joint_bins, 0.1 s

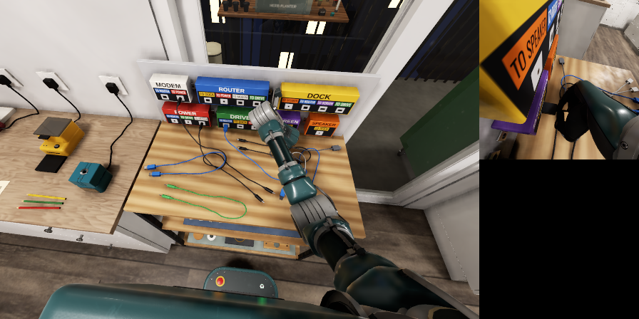R joints 35 1 -28 70 -21 -103 130, 631 -123 51, 42 3 -91, -21 -97 -13, 0, tips 14 39 106, 19 52 108, 6 45 62, -10 43 56, -22 42 50. Torso joints 758. Base. Head 6 57. Camera 120 5 665, 54 5 -84, 10 -100 0

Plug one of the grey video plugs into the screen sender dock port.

126 129 128 131 128 127 128 0 128 128 128 128 128 128 128 128 128 128 128 128 128 128 128 128 128 128 128 128 128
